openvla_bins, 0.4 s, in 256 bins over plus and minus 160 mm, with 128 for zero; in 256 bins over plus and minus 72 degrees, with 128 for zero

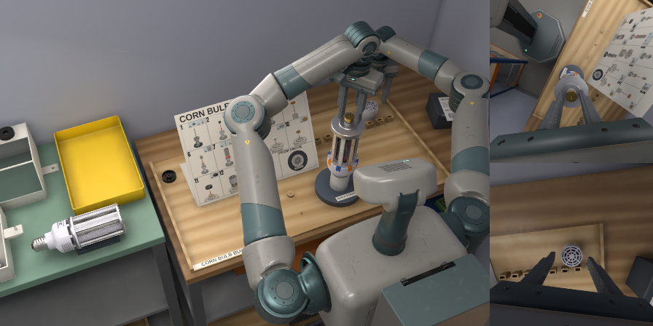R 435 -216 2008, 2 65 76, 99 -10 6, 81. L 290 -131 1606, 2 65 76, -85 -39 36, 38. Base. Camera 1468, -2 -65 -76

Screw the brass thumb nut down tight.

128 128 128 128 128 128 161 128 128 128 127 70 61 76 128 128 128
